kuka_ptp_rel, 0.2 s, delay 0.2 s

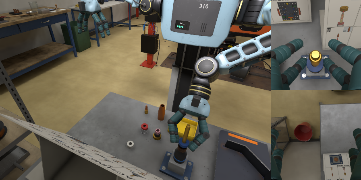R joints 6 108 12 117 -66 97 120, 366 -372 347, 0 0 -100, 0 100 0, 112, tips 19 -66 131, 19 66 131, -19 66 131, -19 -66 131. L joints 105 31 -126 104 -137 53 8, 602 123 164, 70 0 -71, 0 -100 0, 38, tips 18 27 131, 19 -27 131, -19 -22 133, -19 19 132. Torso joints 787. Base. Camera 914 136 554, -71 -39 -59, -48 88 0

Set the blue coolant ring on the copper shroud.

R: PTP_REL {A1 -0.06, A2 0.04, A3 0.03, A4 -0.01, A5 0.02, A6 -0.03, A7 0.00}
L: PTP_REL {A1 2.61, A2 1.03, A3 1.30, A4 1.00, A5 3.58, A6 1.01, A7 -2.83}
